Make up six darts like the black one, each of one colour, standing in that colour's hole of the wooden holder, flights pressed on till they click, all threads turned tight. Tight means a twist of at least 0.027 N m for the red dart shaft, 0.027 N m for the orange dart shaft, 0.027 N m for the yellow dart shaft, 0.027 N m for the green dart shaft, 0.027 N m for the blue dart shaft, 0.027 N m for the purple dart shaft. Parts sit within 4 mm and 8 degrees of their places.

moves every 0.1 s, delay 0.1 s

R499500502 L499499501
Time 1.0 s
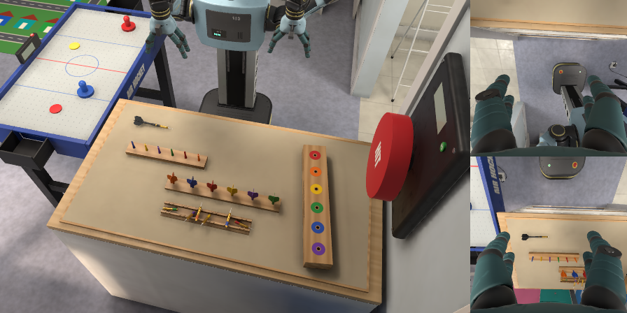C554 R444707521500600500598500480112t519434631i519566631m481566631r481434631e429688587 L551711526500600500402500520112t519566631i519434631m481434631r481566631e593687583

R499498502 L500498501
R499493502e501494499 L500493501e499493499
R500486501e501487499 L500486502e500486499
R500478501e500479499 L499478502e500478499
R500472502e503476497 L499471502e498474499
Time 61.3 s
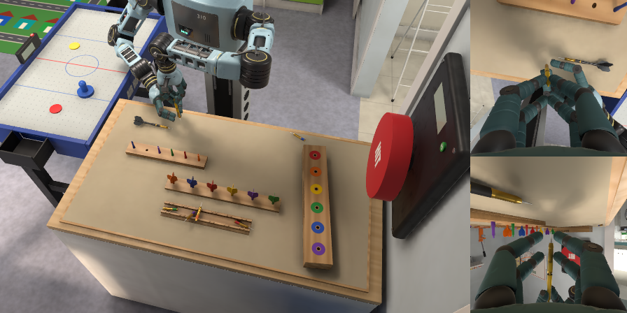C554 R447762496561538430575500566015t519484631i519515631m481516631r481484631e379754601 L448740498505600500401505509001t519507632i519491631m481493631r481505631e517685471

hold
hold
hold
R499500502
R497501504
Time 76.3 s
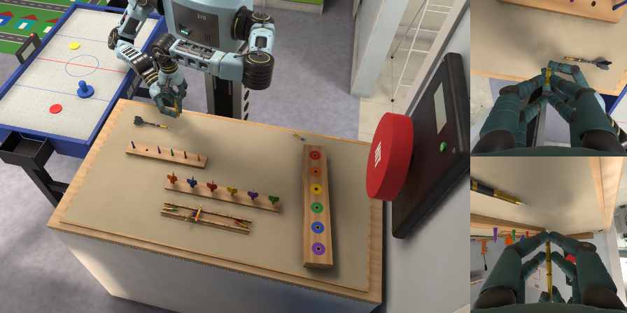C554 R447761497556551435577495564000t519494631i519507631m481510631r481489631e380755596 L449740498502600502400502510002t518507632i519489632m481493631r481506631e519686471

Li500525486
Lt500489495i500519491m500513493r500487493
Lt500493497i500513494m500507496r500493496
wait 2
Rt500501499i500498499m500495498r500505498
Rt500496500i500502500m500499499r500501499
Rt500492500i500507500m500504499r500497499
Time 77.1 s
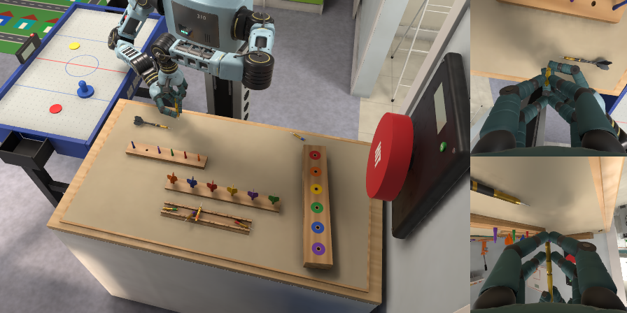C554 R447761497556551435577495564000t519494630i519507631m481510631r481489631e380755596 L449740498502600502400502510001t518506631i519489632m481494630r481505630e519686471

Rt500491501i500508501m500505500r500495500
Rm500505500r500495500
Rr500497500
Ri500502500
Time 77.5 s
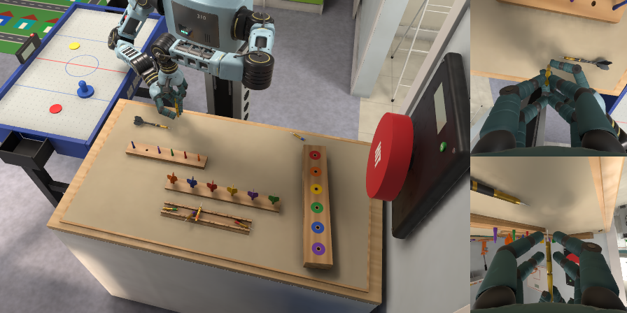C554 R447760497556551435577495564014t519485631i519514631m481515631r481485631e380755596 L449740498502600502400502510001t518506631i519489632m481494630r481505630e519686471

hold
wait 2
R498497504 L503499498
R494493509 L508497493
R489491511 L512496489500497500500
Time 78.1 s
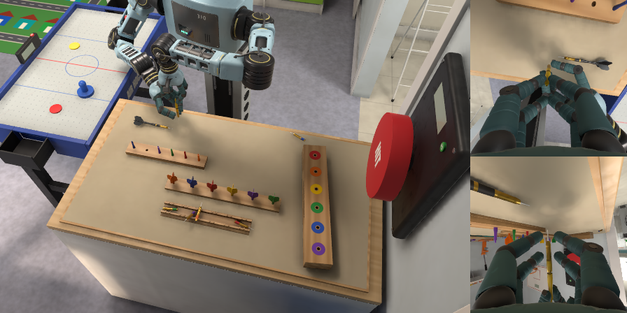C554 R446760497556551435577495564015t519484631i519516631m481516631r481484631e380754596 L449740497502600502400502510001t518506631i519489632m481494630r481505630e519686471

R487491510 L513496489500492500500
R481491507e483485509 L514497488500481500500
R471489506 L517497484499466499500
R461487506 L521498480499452499500e526495503
